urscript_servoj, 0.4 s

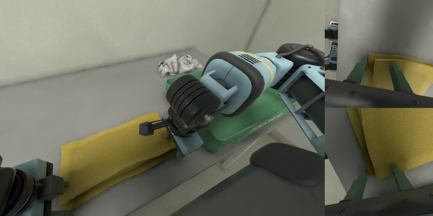R joints 128 43 -88 139 -93 92 6, 373 -148 30, 13 1 -99, 99 0 13, 55. L joints 128 45 -88 140 88 -92 6, 367 158 30, 12 0 -99, 99 1 12, 51. Torso joints 280. Base. Head -26 46. Camera 225 -35 381, 63 -30 -72, -43 -90 0
servoj([2.2257, 0.7545, -1.5317, 2.4306, -1.6305, 1.6003, 0.0990]) # right
rq_move(128) # right
servoj([2.2280, 0.7827, -1.5324, 2.4487, 1.5292, -1.6056, 0.1081]) # left
rq_move(137) # left
set_torso([0.280])
set_base([0.000, 0.000, 0.0000])
set_head([-0.4477, 0.7999])

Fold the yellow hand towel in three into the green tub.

servoj([2.2428, 0.7421, -1.4915, 2.2944, -1.4937, 1.6296, -0.0195]) # right
rq_move(116) # right
servoj([2.2473, 0.7704, -1.4922, 2.3146, 1.6644, -1.6360, -0.0082]) # left
rq_move(116) # left
